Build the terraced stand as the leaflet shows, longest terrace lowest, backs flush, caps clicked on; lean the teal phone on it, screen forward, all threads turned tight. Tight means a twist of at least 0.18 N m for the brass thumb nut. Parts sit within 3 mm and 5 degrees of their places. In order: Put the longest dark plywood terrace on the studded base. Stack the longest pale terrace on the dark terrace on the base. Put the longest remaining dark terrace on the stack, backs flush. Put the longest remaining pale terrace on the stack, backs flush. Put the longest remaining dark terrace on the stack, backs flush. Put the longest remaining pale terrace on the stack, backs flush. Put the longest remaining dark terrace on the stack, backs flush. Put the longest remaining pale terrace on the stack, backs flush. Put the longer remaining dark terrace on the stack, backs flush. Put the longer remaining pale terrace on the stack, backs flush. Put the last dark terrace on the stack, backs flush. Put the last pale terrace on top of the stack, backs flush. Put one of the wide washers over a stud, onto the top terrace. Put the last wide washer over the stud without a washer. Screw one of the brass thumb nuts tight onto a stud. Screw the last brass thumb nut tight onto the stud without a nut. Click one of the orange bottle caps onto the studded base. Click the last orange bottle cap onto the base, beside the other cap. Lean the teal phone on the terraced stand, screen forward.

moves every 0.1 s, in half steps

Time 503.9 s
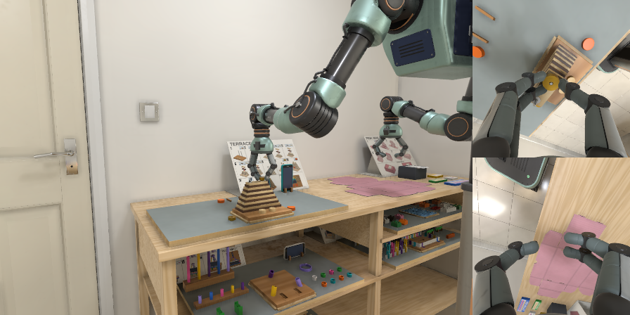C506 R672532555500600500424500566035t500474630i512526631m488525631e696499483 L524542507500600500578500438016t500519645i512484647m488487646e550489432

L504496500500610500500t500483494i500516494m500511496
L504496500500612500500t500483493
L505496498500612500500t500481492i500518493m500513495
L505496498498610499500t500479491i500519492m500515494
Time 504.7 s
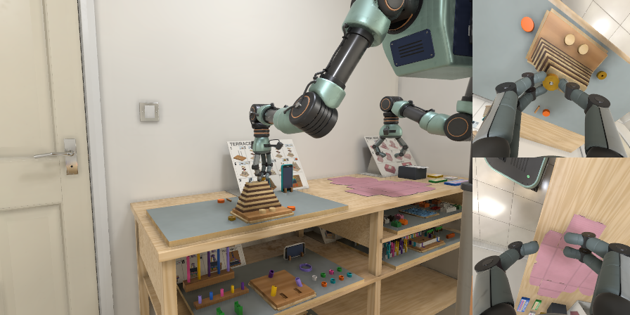C506 R672532555500600500424500566035t500474630i512526631m488525631e696499483 L524542508500600500434500425016t500519645i512485647m488487646e550489433

L504496495500612500500
L504496497500612500500
L504496497500610500500
L504496497500612500500
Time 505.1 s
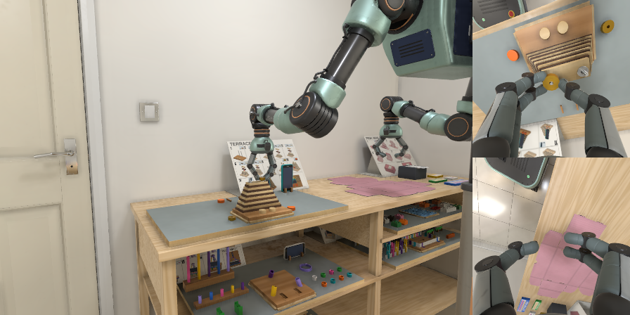C506 R672532555500600500424500566035t500474630i512526631m488525631e696499483 L524542508500600500400500497016t500519645i512485647m488487646e550489432

L502496496500610500500t500483493i500516494m500510496
L502496496499606502500t500482492i500517493m500511495
L502496496499582502500t500480491i500519492m500513494
L502496496500556500500t500478490i500521491m500515494
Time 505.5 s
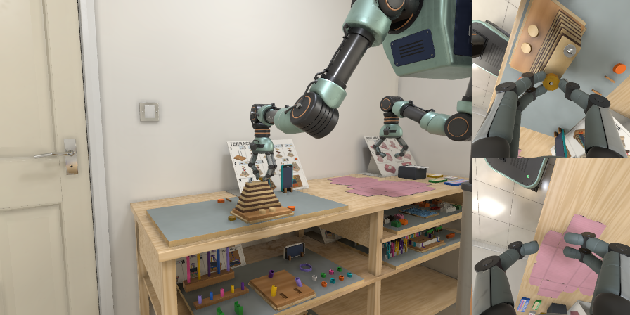C506 R672532555500600500424500566035t500474630i512526631m488525631e696499483 L524542508500600500423500564016t500519645i512484647m488487646e551490433

L501498498500488500500m500514494
hold
hold
hold
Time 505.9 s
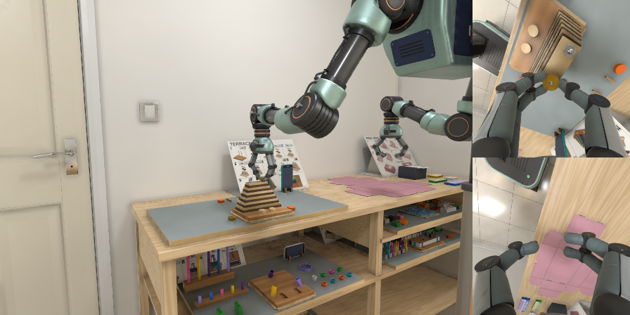C506 R672532555500600500424500566035t500474630i512526631m488525631e696499483 L524542508500600499420500560016t500519645i512485647m488487646e551490433

hold
L501496498500498500500t500484493i500515494m500510496
L501496498500490500500t500495499i500504499m500503499
L501496498500452500500t500501500i500499500m500499500
L503496499502412501500t500502500i500498500m500498500
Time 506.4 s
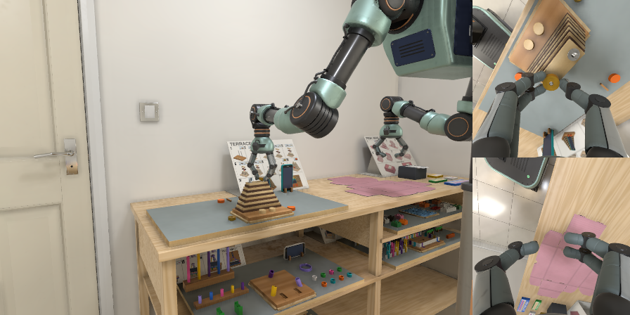C506 R672532555500600500424500566035t500474630i512526631m488525631e696499483 L524542507500600499408500538020t500521646i512483647m488484647e551489433

L503498499502394501500t500503500i500497500m500498500
L503498499500392500500t500504500i500495500m500496500
L503498499500390500500t500505500i500494500m500494500
L503498499500390500500t500502500m500494500
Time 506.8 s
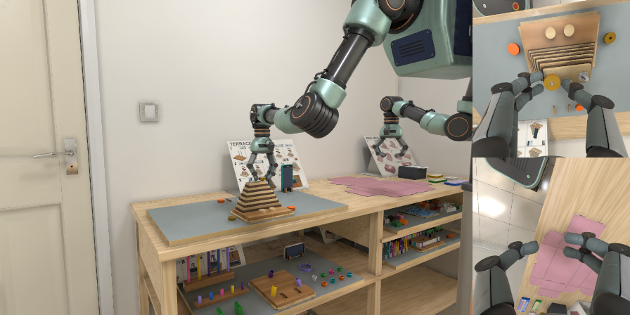C506 R672532555500600500424500566035t500474630i512526631m488525631e696499483 L524542508500600500408500461030t500526646i512478647m488480646e551490433

L502498496500388500500t500499500
L501498498500390500500
L501498498500390500500t500499500
L503498499500390500500
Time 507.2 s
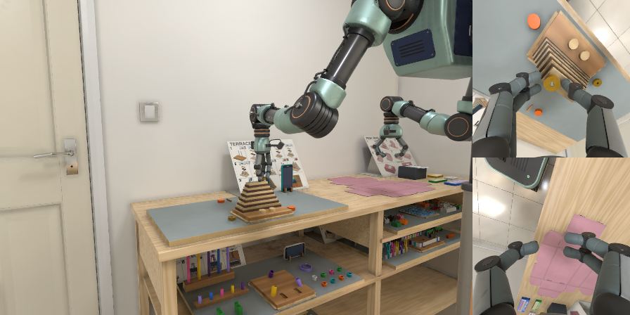C506 R672532555500600500424500566035t500474630i512526631m488525631e696499483 L524542508500600500465500406031t500524646i512476647m488477646e551489433

L503498499500390500500
L503498499500390500500
L501498498500388500500
L501496498500398500500
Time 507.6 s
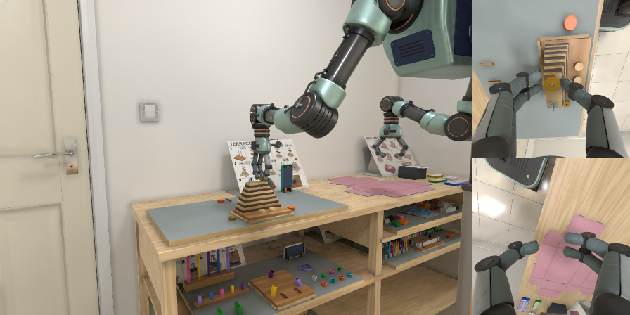C506 R672532555500600500424500566035t500474630i512526631m488525631e696499483 L524542508501600500543500410031t500525646i512476647m488477646e550489433

L501496498500436500500
hold
L503498499500496500500
hold
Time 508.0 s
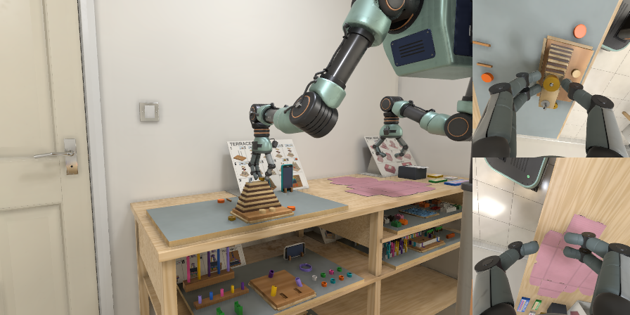C506 R672532555500600500424500566035t500474630i512526631m488525631e696499483 L524542508501600500560499420031t500525646i512476647m488477646e550489433

hold
hold
hold
L501500498
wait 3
L502498496t500497499i500503499m500501500
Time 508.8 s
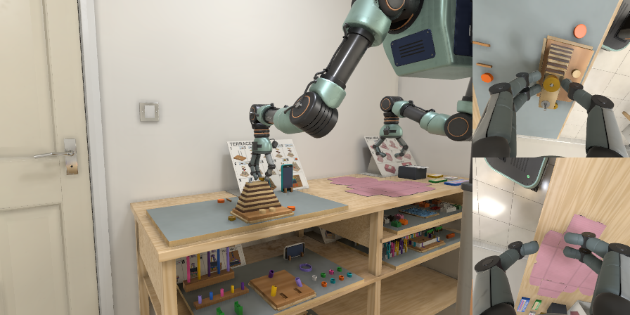C506 R672532555500600500424500566035t500474630i512526631m488525631e696499483 L524542508501600500560499420031t500524646i512476647m488477646e550489433

L500498496t500490497i500508497m500507498
Lt500495500i500506500m500505500
Lt500502501
Li500498501m500503501
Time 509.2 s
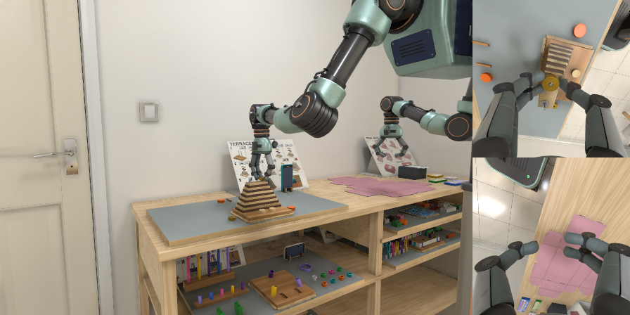C506 R672532555500600500424500566035t500474630i512526631m488525631e696499483 L524542507501600500560499420023t500522646i512482647m488481646e550489432

Lm500504500
Lm500505500
Lm500505500
Lt500493498i500505499m500504499
Lt500486495i500511497m500509496
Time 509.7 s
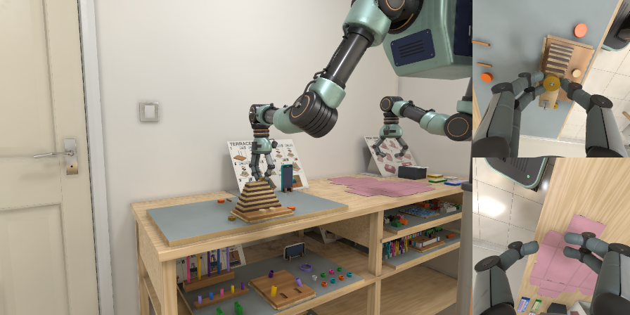C506 R672532555500600500424500566035t500474630i512526631m488525631e696499483 L524542507501600500560499420022t500522645i512481646m488485647e550489432

Lt500485495i500511497m500510496
Lt500486495i500509497m500512495
Lt500484493i500511496m500514494
Lt500481492i500513495m500516493
hold
Lt500480492i500514495m500517493
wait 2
L503496499502512501500
